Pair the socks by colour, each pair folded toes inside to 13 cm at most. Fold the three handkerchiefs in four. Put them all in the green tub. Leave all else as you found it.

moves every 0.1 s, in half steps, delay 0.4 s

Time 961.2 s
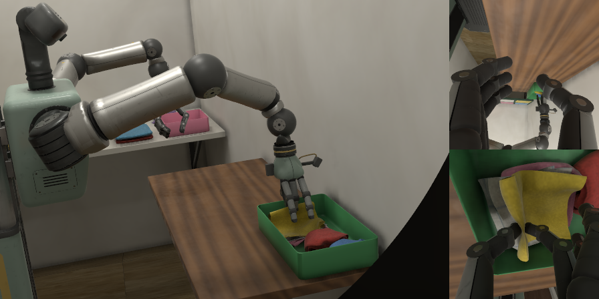C516 R528656633503599489526489404000t500488645i523578645m500506646r477577645e482555588 L444625759517582445596500530033t500527645i523476647m500475647r477476647e361565776

R499500496504500501500t500509497
R500500494508500502500t500507498i500506497m500492496r500507497
R500498492510500503500t500501499i500517491m500500499r500514492
R500496492510500503500t500501500i500519488m500503500r500518489
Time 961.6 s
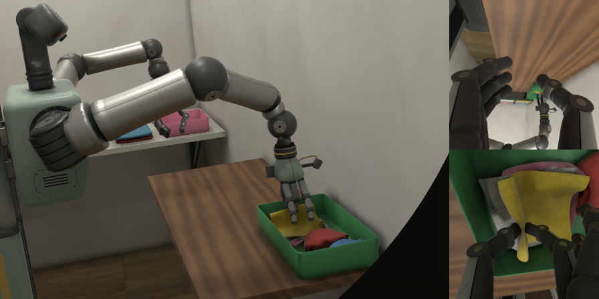C516 R528656633503599489526489404000t500488645i523578645m500506646r477577645e482555587 L444625759517582445596500530033t500527645i523476647m500475647r477476647e361565776

R500496494510500503500t500496500i500515490m500507500r500516489
R499498496510500503500t500494500i500510492m500509500r500513490
R498496501i500506495m500506500r500507494
R497492503504500501500t500497500r500504497
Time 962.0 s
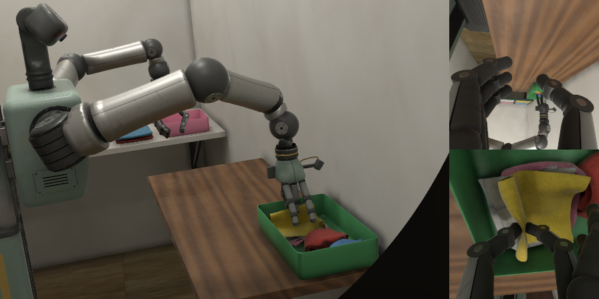C516 R528656632501600496526495404001t500489645i523592637m500508646r477590639e482556582 L444625759517582445596500530033t500527645i523476647m500475647r477476647e361565776

R496488509504500501500i500502498
R494486509
R493484511504500501500
R493482513
